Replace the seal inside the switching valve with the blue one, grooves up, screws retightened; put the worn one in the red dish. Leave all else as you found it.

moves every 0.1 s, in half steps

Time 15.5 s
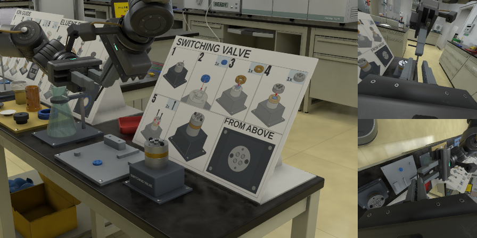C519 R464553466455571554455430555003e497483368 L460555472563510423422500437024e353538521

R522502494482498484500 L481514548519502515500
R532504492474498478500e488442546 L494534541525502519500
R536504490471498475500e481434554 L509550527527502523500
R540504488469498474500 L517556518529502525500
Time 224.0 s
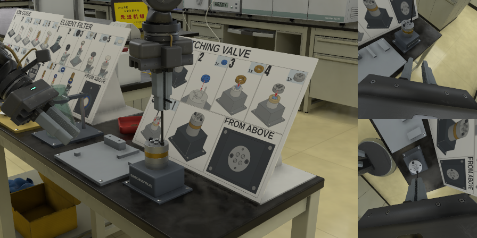C519 R493563452500600500590500543003e482468397 L450577450575565483478500402024e354547512

R500500500500618500500
R500500500500618500500
R500500500500618500500e502516497
R500500500501618498500e502504497
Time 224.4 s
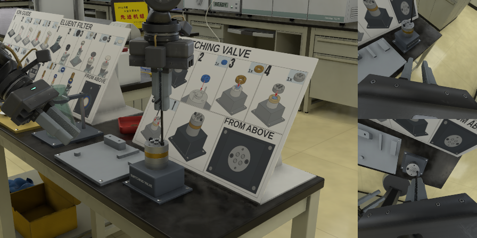C519 R493563452500600500592500462003e483473396 L450577450575565483478500402024e354547512

R500500500501618498500e501500498
R500500500500618500500e503500500
R502500501500618500500e502498501
R500500500500618500500e500496500
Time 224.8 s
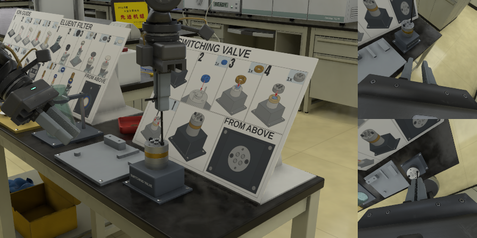C519 R493563452500600500534500406003e484473396 L450577450575565483478500402024e354547512

R500500500500618500500e501500498
R500500500500620500500e497500500
R500500500500616500500e497502500
R500500500500616500500e501502498
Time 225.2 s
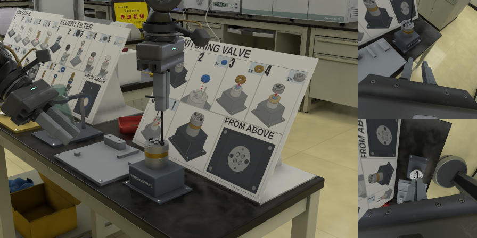C519 R493563452500600500453500412003e484472396 L450577450575565483478500402024e354547512

R500500500500618500500e501502498
R500500500500618500500e497502500
R500500500500620500500e497498500
R500500500500618500500e500494500
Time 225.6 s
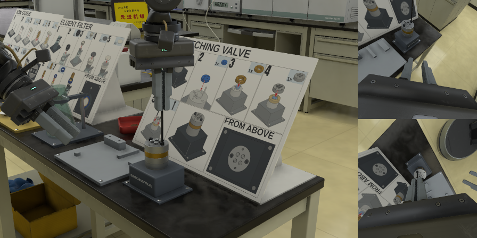C519 R493563452500600500403500476003e484473395 L450577450575565483478500402024e354547512

R500500500500618500500e497500500
R500500500500618500500e501502498
R500500500500618500500e500498500
R500500500500618500500
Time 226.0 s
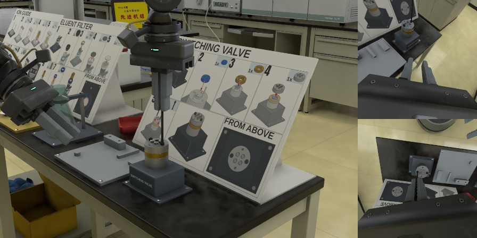C519 R493563452500600500417500555003e484472396 L450577450575565483478500402024e354547512

R500498500500608500500
R500494500
R500490500502504501500
R500490500500446500500e498472503
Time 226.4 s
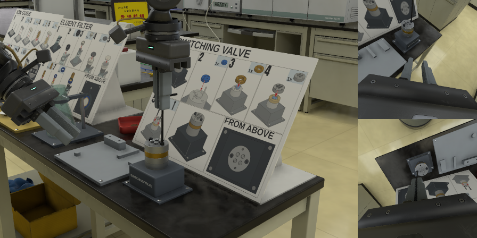C519 R493562452500600500437500578003e484474395 L450577450575565483478500402024e354547512

R500494500501406498500
R500496500500386500500
R498500499500382500500
R500500500500382500500
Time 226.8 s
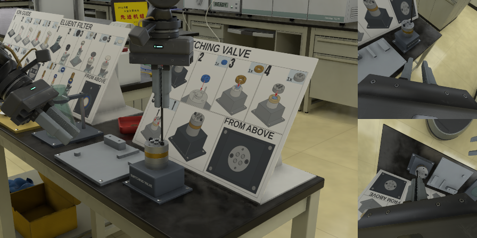C519 R493562452500600500400500510003e483469396 L450577450575565483478500402024e354547512

R501500498500382500500
R500498500500382500500
R498498499500384500500
R498500499500382500500
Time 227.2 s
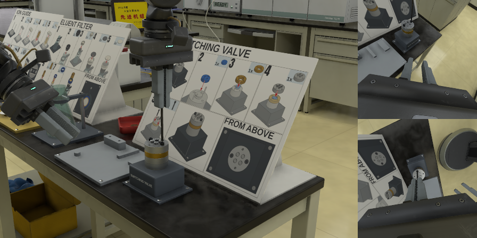C519 R493562452500600500426500433003e481464397 L450577450575565483478500402024e354547512

R500500500500382500500e498490499
R502500501500382500500e500502500
R501500498500384500500e501500498
R500500500500382500500e500500500
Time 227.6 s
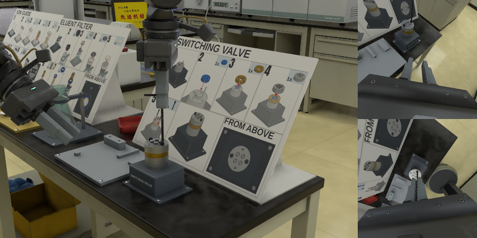C519 R493562452500600500500500400003e481463398 L450577450575565483478500402024e354547512

R500500500500380500500e500500500
R498500499500380500500e500500500
R500498500500382500500e501500498
R500500500502384501500e502500497
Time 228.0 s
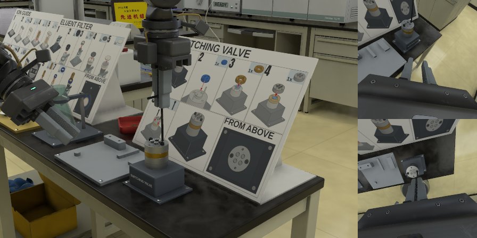C519 R493561452500600500574499433003e481463398 L450577450575565483478500402024e354547512

R500500500502384501500e502502497
R500500500500382500500e501502498
R500500500500382500500e500500500
R500500500500382500500e499498502
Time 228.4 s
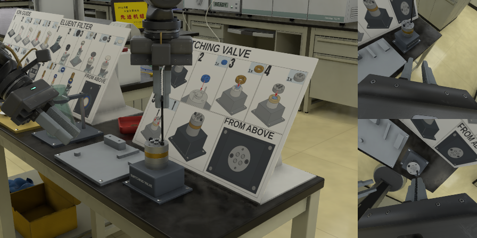C519 R493562452500600500600500509003e481463398 L450577450575565483478500402024e354547512

R500498500500380500500e501500498
R498498499500380500500
R498500499500386500500e501500498
R498500499500398500500
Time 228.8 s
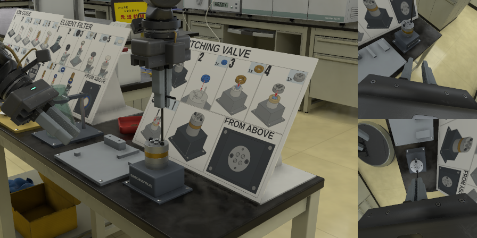C519 R493562452500600500561500579003e481462398 L450577450575565483478500402024e354547512

R500500500500416500500
R501500498500448500500
hold
hold
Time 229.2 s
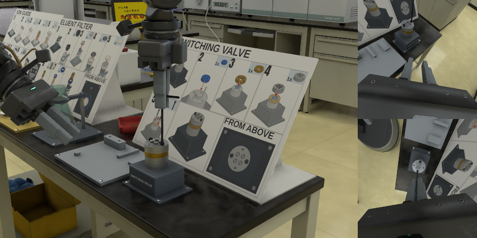C519 R493562452500600500534500594003e480461398 L450577450575565483478500402024e354547512

hold
R502500501
R500502503
R499504502
R498504499
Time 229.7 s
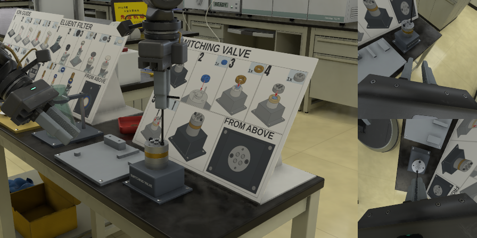C519 R493562452500600500534500594003e480461398 L450577450575565483478500402024e354547512

R498504499
R500506500
hold
hold
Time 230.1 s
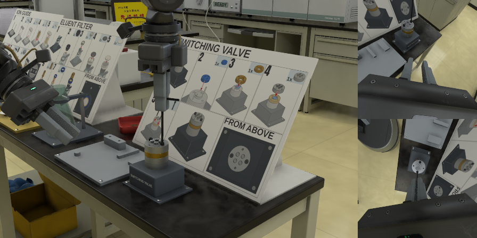C519 R493563452500600500534500594003e480462399 L450577450575565483478500402024e354547512

hold
R500500500500540500500
R500500500500582500500
R500500500500608500500
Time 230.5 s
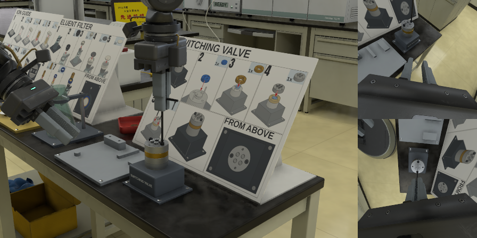C519 R493563452500600500558500581003e481464398 L450577450575565483478500402024e354547512

R500500500502614501500
R500500500503618500500
R500500500501620498500
R502502501500618500500
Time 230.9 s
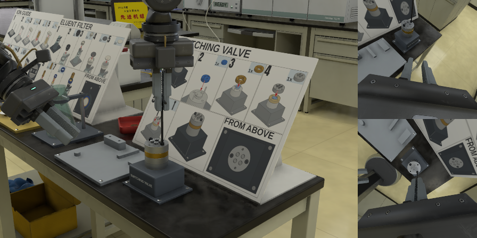C519 R493563452501600500599500513003e483469396 L450577450575565483478500402024e354547512

R502502501502618501500
R500502500501618498500e504514495
R500500500501618498500e502500497
R502500501500618500500e499498502
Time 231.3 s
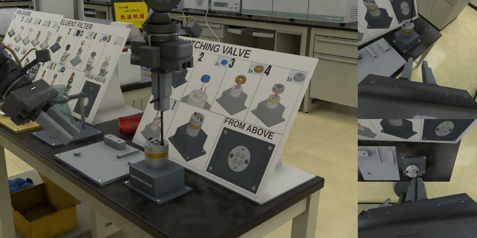C519 R493563452500600500576500435003e484473396 L450577450575565483478500402024e354547512

R502500501500618500500e503502500
R500500500500616500500e501496498
R500500500501616498500e498492499
R500500500501618498500
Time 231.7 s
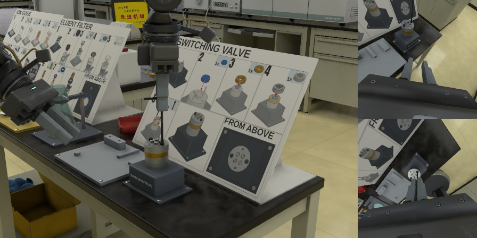C519 R493563452500600500503500400003e484472395 L450577450575565483478500402024e354547512

R500500500498618499500e498502503
R502500501500618500500e499496502
R502500501500618500500
R500500500500618500500e498502499
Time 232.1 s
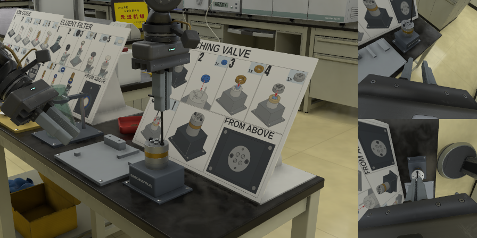C519 R493563452500600500428500430003e484473396 L450577450575565483478500402024e354547512

R500500500500618500500e496496502
R500500500500618500500e503496500
R500500500500620500500e501500498
R500500500500618500500e501502498
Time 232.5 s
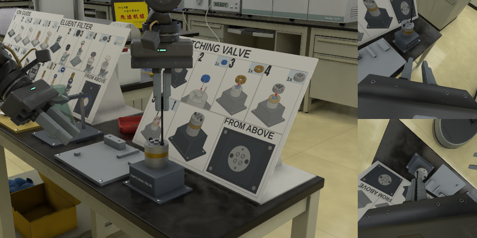C519 R493563452500600500400500507003e483473396 L450577450575565483478500402024e354547512

R500500500500616500500e504504498
R500500500500616500500e501504498
R500500500500610500500e503502500
R500494500
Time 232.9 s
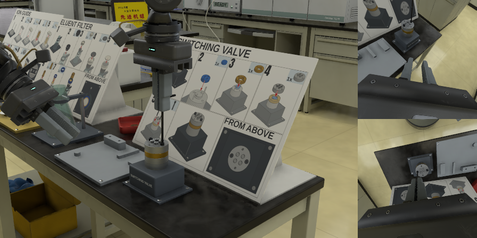C519 R493563452500600500436500577003e484473396 L450577450575565483478500402024e354547512

R500490500500504500500
R500488500500446500500
R500494500501406498500
R498500499500386500500
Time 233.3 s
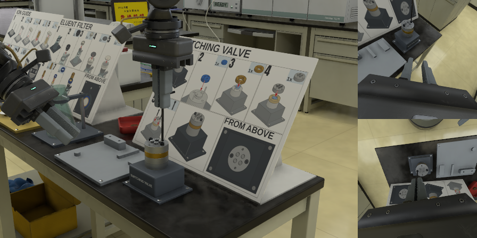C519 R493562452500600500418500558003e483471396 L450577450575565483478500402024e354547512

R500500500500382500500
R500500500500382500500
R500498500500382500500
R498498499500382500500
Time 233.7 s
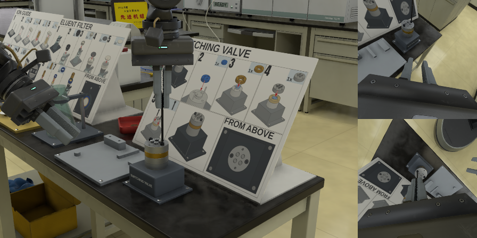C519 R493562452500600500402500478003e482466397 L450577450575565483478500402024e354547511

R500498500500382500500
R500500500500384500500e494486505
R500500500500384500500e497490500
R500500500500382500500e500500500
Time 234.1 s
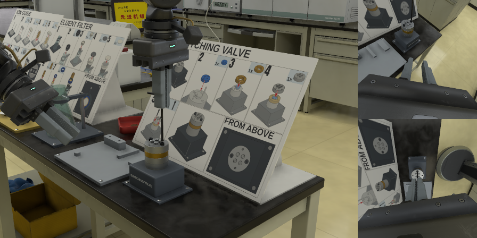C519 R493562452500600500450500414003e481463398 L450577450575565483478500402024e354547512

R500500500500380500500e501500498
R498500499500382500500e501500498
R500500500500382500500e501502498
R500500500500382500500e501502498
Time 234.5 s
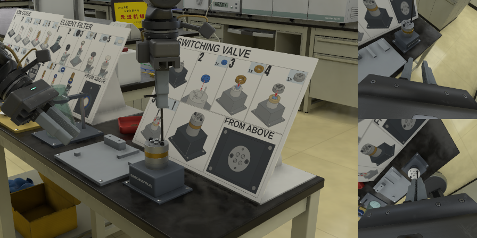C519 R493562452500600500531500405003e481463398 L450577450575565483478500402024e354547512

R500500500500382500500e502502497
R500498500500382500500e501500498
R500500500500382500500e500498500
R500500500500382500500e500498500
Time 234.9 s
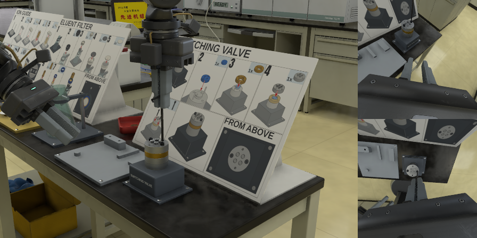C519 R493562452501600500591499459003e481463398 L450577450575565483478500402024e354547512

R500500500500382500500e501500498
R498500499500382500500e501500498
R500500500499382502500e499500502
R501498498500382500500e500498500
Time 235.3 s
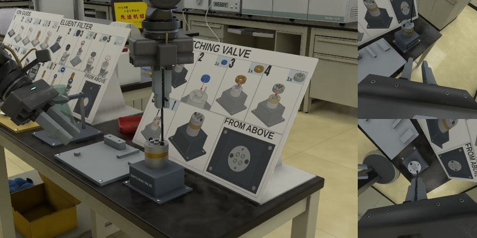C519 R493562452500600500591500540003e481463398 L450577450575565483478500402024e354547512

R500500500500386500500e499500502
R500500500500396500500e500502500
R498500499500416500500
R500500497500450500500
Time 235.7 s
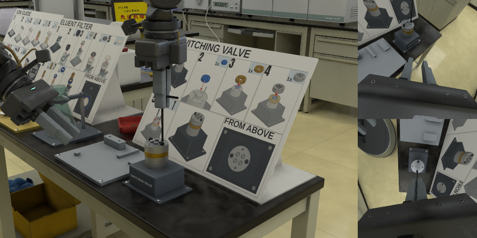C519 R493562452500600500542500591003e481462398 L450577450575565483478500402024e354547512

R500498500500480500500
hold
R500500500
hold
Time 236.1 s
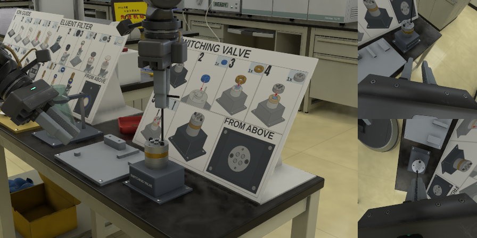C519 R493562452500600500534500594003e481462398 L450577450575565483478500402024e354547512

hold
R498502499
R498504499
R500504500
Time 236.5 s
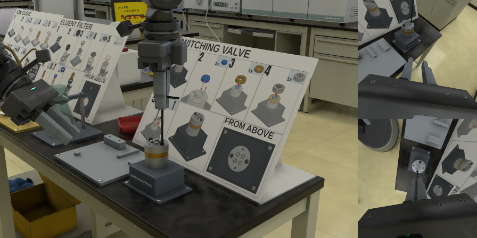C519 R493562452500600500534500594003e481462398 L450577450575565483478500402024e354547512

R500504500
R500506500
hold
R500504500
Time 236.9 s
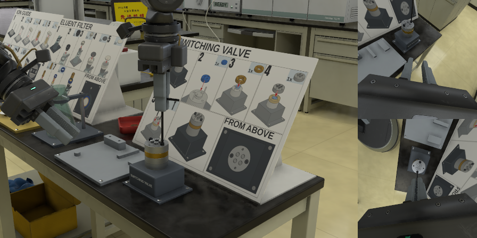C519 R493563452500600500534500594003e481463398 L450577450575565483478500402024e354547512

hold
hold
R500502500500504500500
R500502500500516500500
R500502500500552500500
